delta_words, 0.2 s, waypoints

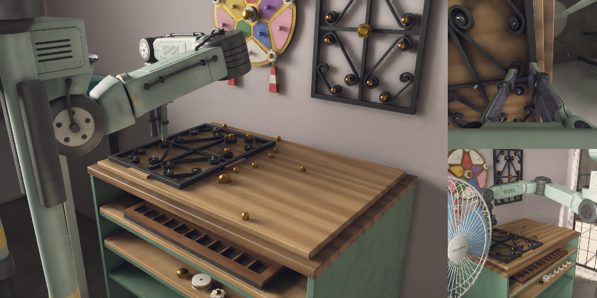R -199 413 1239, 0 100 -1, -64 0 77, 25. Base. Camera 477, -1 36 93, 100 2 0

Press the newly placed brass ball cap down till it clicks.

R down 15 away 1 tipaway 0 close 1 B500500500
